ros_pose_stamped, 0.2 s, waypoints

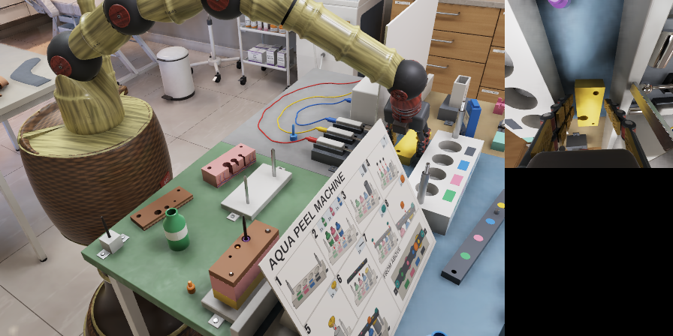R 867 125 930, 14 48 -87, -94 35 4, 61. Base. Camera 743 -865 1569, -24 77 -60, 97 24 -7
pose: {position: {x: 0.8674, y: 0.1252, z: 0.9298}, orientation: {x: -0.546, y: 0.797, z: 0.162, w: 0.201}}
gripper: {position: 0.0610}
base: {forward: 0.0000, left: 0.0000, turn_left: 0.000}

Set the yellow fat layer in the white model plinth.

pose: {position: {x: 0.8676, y: 0.1258, z: 0.9241}, orientation: {x: -0.546, y: 0.797, z: 0.162, w: 0.202}}
base: {forward: 0.0001, left: -0.0001, turn_left: 0.000}
